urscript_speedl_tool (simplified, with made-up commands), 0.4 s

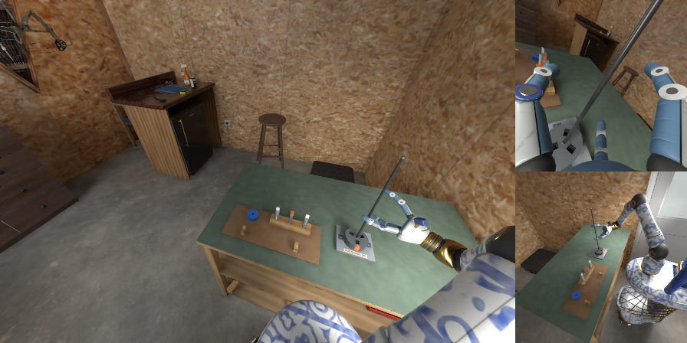R 440 520 400, -60 7 80, 80 9 59, 134, tips 0 -73 147, 66 38 147, -66 38 147. Base. Camera 1558, 0 64 77, 100 0 0

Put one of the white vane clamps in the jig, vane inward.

speedl(in_tool([-0.007, -0.070, -0.118, -0.03, -0.32, 0.09]), a=5)
rq_move(64)
set_thumb([0.000, 0.014, 0.001])
set_index([-0.027, -0.014, 0.000])
set_middle([0.027, -0.014, 0.000])
set_base([0.000, 0.000, 0.000])
